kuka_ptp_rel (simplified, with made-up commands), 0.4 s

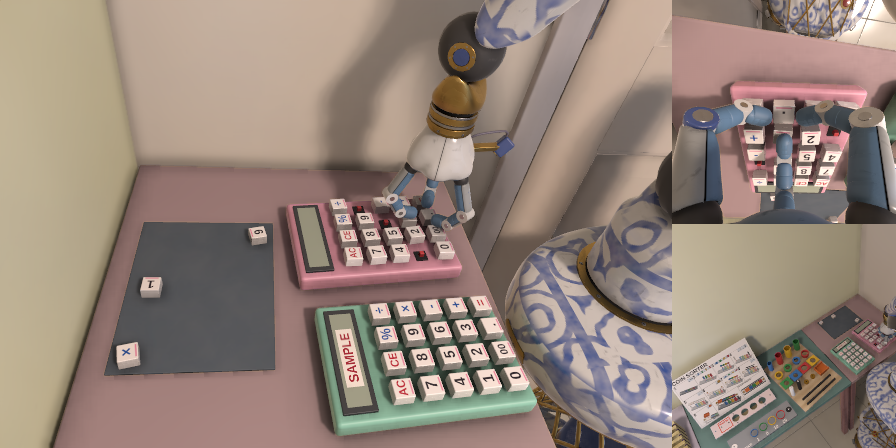R joints 0 10 -30 137 9 35 -104, 320 -140 42, -1 0 -100, 39 92 0, 27, tips 0 -22 133, 19 11 133, -18 11 132. Torso joints 517. Base. Camera 561 385 505, -16 -73 -67, -99 11 11

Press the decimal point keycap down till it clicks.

PTP_REL {A1 -0.03, A2 -1.67, A3 -0.59, A4 0.66, A5 -1.49, A6 0.73, A7 0.62}
GRIP(17.1)
SET_thumb({thumb_x 0.0, thumb_y 6.0, thumb_z 0.0})
SET_index({index_x -5.3, index_y -3.1, index_z -0.6})
SET_middle({middle_x 4.9, middle_y -2.6, middle_z 0.7})
